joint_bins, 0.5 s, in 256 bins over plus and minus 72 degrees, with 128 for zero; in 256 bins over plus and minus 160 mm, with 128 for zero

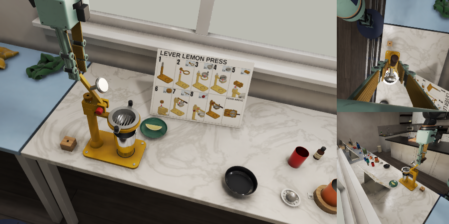R joints 42 20 126 0 34 -131, 450 -378 378, 0 0 -100, 100 0 0, 36. Torso joints 255. Base. Camera -138 -768 879, 70 11 -71, 23 -97 8

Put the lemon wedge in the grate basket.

132 128 118 128 138 124 52 128 128 128 128
